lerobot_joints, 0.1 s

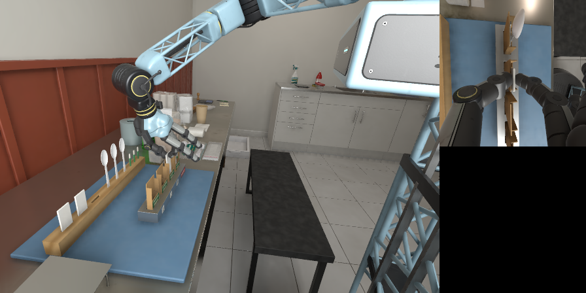R joints 43 87 58 108 74 -84 53, 636 -101 150, -4 -45 -89, -96 -23 16, 0, tips 0 -11 177, 30 110 167, 0 12 178, -30 111 168. Torso joints 781. Base. Camera 200 513 482, 34 -86 -37, -92 -39 7
{"j1.pos": 43.0, "j2.pos": 87.0, "j3.pos": 57.5, "j4.pos": 107.6, "j5.pos": 74.1, "j6.pos": -83.8, "j7.pos": 53.3, "grip.pos": 0, "thumb_x.pos": 0.0, "thumb_y.pos": -11.4, "thumb_z.pos": 176.5, "index_x.pos": 30.3, "index_y.pos": 110.4, "index_z.pos": 167.5, "middle_x.pos": 0.0, "middle_y.pos": 11.9, "middle_z.pos": 178.5, "ring_x.pos": -30.3, "ring_y.pos": 110.9, "ring_z.pos": 167.7, "t1.pos": 781.5, "forward.pos": 0.0, "left.pos": 0.0, "turn_left.pos": 0.0}

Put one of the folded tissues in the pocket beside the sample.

{"j1.pos": 43.1, "j2.pos": 86.9, "j3.pos": 57.6, "j4.pos": 107.7, "j5.pos": 74.2, "j6.pos": -83.8, "j7.pos": 53.3, "grip.pos": 0, "thumb_x.pos": 0.0, "thumb_y.pos": -8.4, "thumb_z.pos": 175.5, "index_x.pos": 30.3, "index_y.pos": 110.5, "index_z.pos": 167.4, "middle_x.pos": 0.0, "middle_y.pos": 6.2, "middle_z.pos": 176.1, "ring_x.pos": -30.3, "ring_y.pos": 110.8, "ring_z.pos": 167.8, "t1.pos": 781.4, "forward.pos": 0.2, "left.pos": 0.0, "turn_left.pos": 0.0}
